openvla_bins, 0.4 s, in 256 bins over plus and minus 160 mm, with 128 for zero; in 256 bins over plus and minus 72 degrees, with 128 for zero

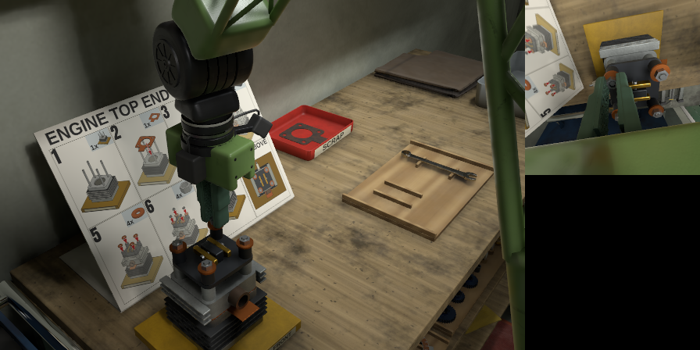R -65 67 717, 1 84 54, 79 32 -53, 12. Base. Camera 614, -1 -84 -54

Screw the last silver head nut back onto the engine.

128 128 128 129 180 161 0 128 128 128
